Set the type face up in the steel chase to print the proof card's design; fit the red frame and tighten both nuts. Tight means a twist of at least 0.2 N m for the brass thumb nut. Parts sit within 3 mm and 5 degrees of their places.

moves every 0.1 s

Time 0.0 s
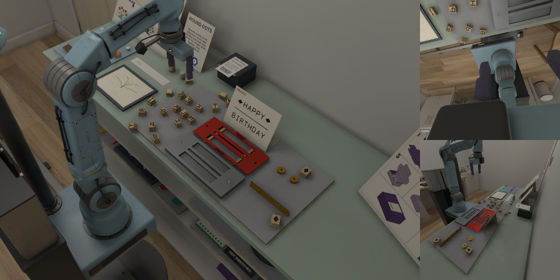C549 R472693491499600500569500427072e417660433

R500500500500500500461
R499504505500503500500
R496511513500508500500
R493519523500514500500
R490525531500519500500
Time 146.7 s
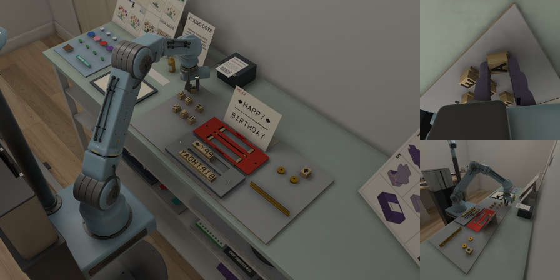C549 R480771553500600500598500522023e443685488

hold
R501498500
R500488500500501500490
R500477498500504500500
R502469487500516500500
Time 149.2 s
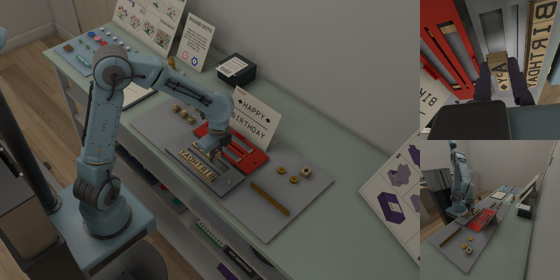C549 R507760464500600500427500431022e438667455

hold
R499505501498500503500
R499511502495500506500
R500513502495499506500
R500511500496499504500
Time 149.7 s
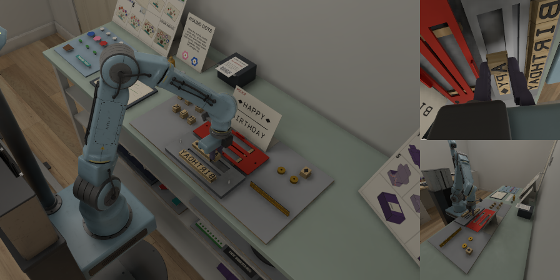C549 R506764464493600494428491431022e441669460

R500509500498500502500
R500507502
R499504502
R499502503501500499500
R498504504503500497500
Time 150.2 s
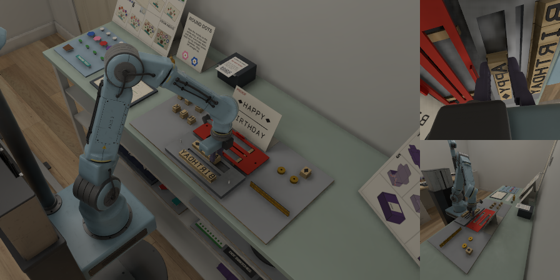C549 R507767465492599493428490431022e443670462

R496505503505500495500
R496506503505500496500
R496507502503500498500
R497507502502500499500
hold
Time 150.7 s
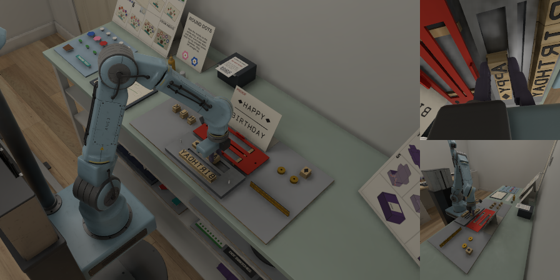C549 R506767465500600500427500431022e440668459

hold
R497503502
R497498502
R499489501
R500481500
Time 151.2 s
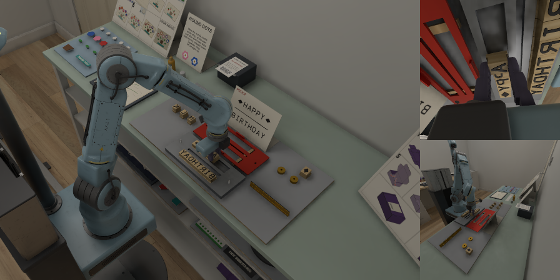C549 R505765466499600500428499431022e439668457

R501485498
R503493497
hold
R501499499
hold
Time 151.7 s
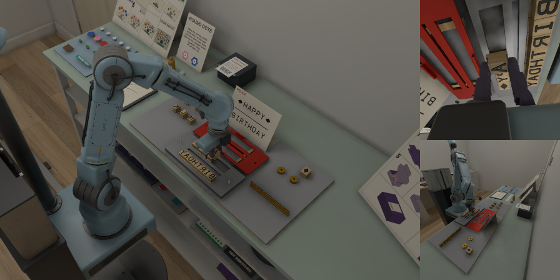C549 R506760465499600500428499431022e438667455

hold
R502505497497500503500
R504510495494500505500
R503513497495499505500
R500511499497499503500
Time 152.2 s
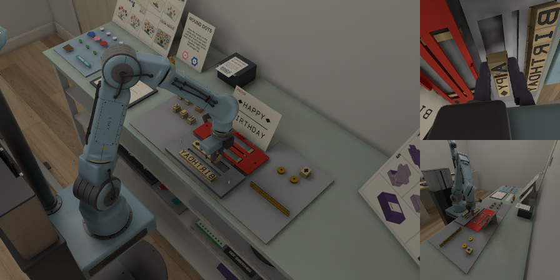C549 R507764463493600494428491431022e442669460

R500509500498500502500
R500507501
R499504503500500500500
R498502505501500499500
R496503505503500497500
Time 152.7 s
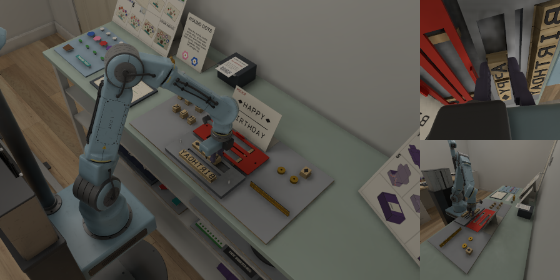C549 R507767464493599493428490431022e443670462

R495504506505500495500
R495505505505500495500
R498503503504500496500
hold
R500501501
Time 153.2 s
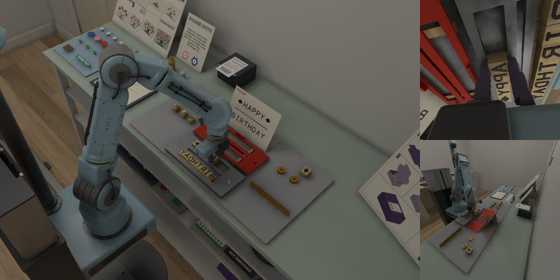C549 R505768465499600499428499431022e440668459

hold
hold
R500500501500500500510
R500500501500500500508
hold
hold
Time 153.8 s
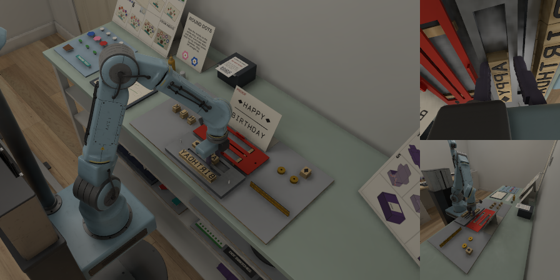C549 R505769465499600499428499431031e440669459

hold
R501498501
R501494501500499500500
R500484502500496500500
R499476505500491500500
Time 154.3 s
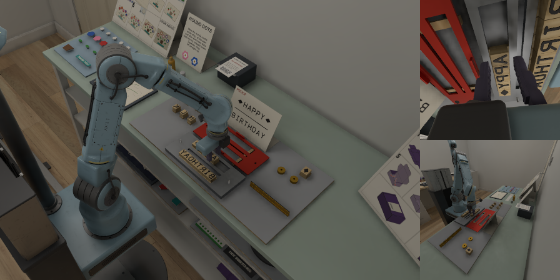C549 R505764466499600499431499428031e439668458

R494475520500479500500
R488480538500468500503
R484490552500460500500
R482499559500457500500
R481502562500456500500
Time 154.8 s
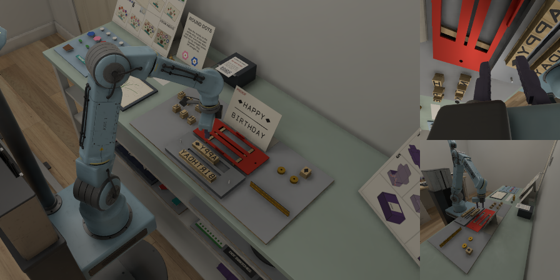C549 R498757491500600499491499400034e434666457

R480502563501456500500
R480503562501457500500
R480503561500457500500
R482504556500461500500
R485505548501466500500
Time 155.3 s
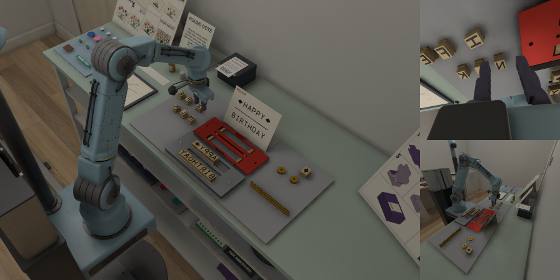C549 R487759523500600499564499423034e435671469

R490508532501476500500e502509518
R494511519500486500500
R498509507500494500500
R500503502
hold
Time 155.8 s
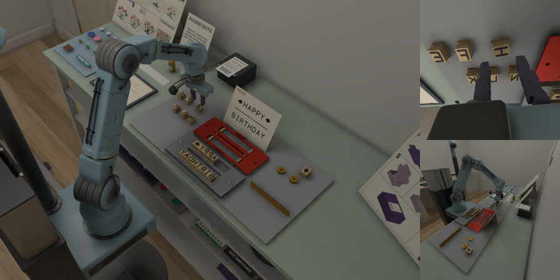C549 R485762530500600500578500437034e436674475

hold
R502508499
R502515499
R502518500
R501515499501501500500
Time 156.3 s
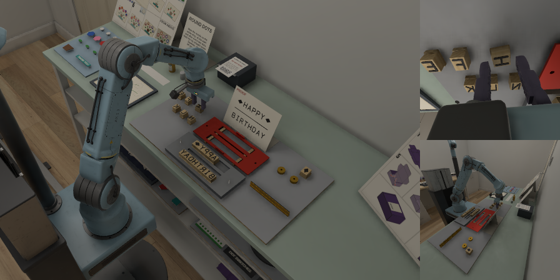C549 R486768530500600500577500437034e438676477

R501510499
R501506499500500500482
R501503499
hold
hold
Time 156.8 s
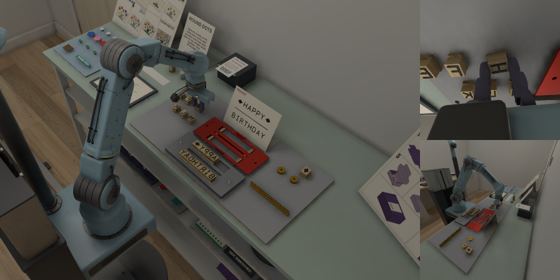C549 R486770529500600500577500436023e439677478

hold
hold
R500498500500500500490
R500488500
R500475499500497500500
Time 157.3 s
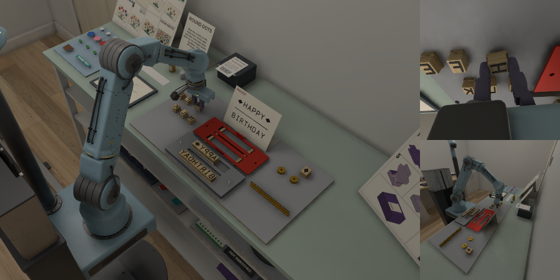C549 R486767529500600500578500437022e438676477

R501462495500489500500
R504455488500481500500
R507457472500476500500
R511465457500473500500
R514478446499472500500
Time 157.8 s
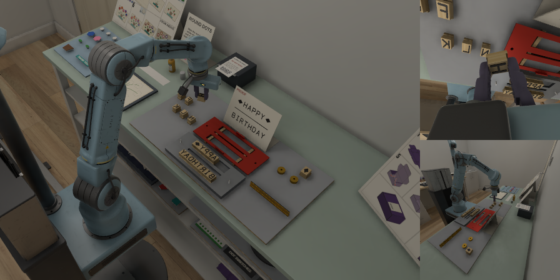C549 R490746515500600501596500473022e436668462

R516489442499472500500
R516496441500472500500
R516500440500472500500
R516503440499473500500
R516506440499473499500
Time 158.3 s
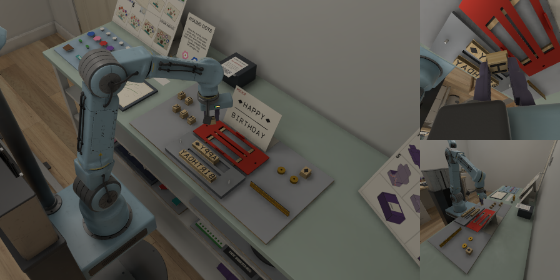C549 R499745482500600500597500525022e434663445

R515509441500472499500
R515514443500472500500
R513522453499475500500
R509527466499479500500
R505526481500485500500
